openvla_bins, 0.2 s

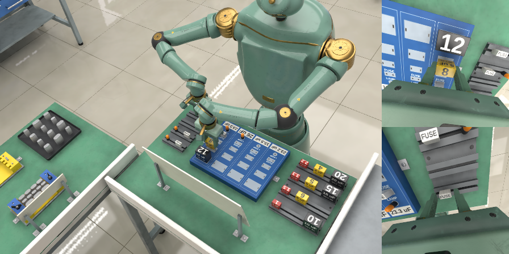R 49 -55 1718, 13 63 77, -79 -41 46, 40. L 85 64 1581, 12 63 77, -79 -41 46, 41. Base. Camera 1333, -12 -63 -76

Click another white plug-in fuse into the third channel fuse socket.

130 130 130 128 128 128 94 129 130 131 128 129 129 72 128 128 128
